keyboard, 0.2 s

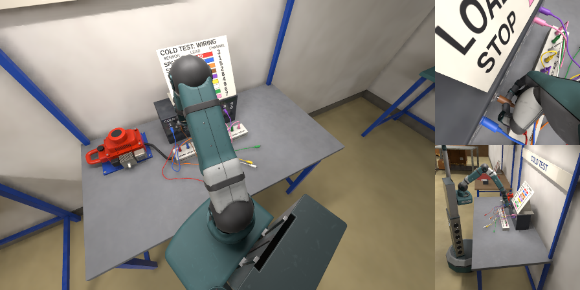R -209 729 643, -66 75 5, 72 62 33, 1, tips 18 35 105, 19 57 107, 6 45 63. Base. Head -46 54. Camera 849, 0 80 59, 100 0 0

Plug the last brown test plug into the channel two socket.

> a1 r1 w3 x1
